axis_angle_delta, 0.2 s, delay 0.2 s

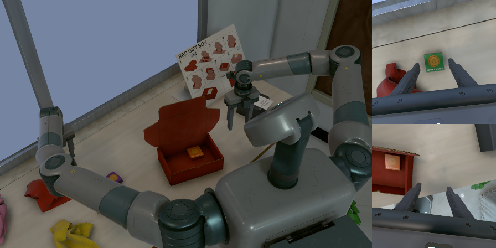R 608 -220 161, 0 -1 -100, -1 -100 1, 70. L 789 490 60, 13 4 -99, 32 -95 0, 79. Base. Camera -373 413 1233, 68 -28 -68, -38 -93 0

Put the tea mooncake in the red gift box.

right position: 0.0 0.0 0.0; rotation: 1.00 0.03 -0.01 0.1
left position: 0.0 0.0 -3.8; rotation: 0.36 -0.93 -0.04 0.2
base: 0.0 0.0 0.0
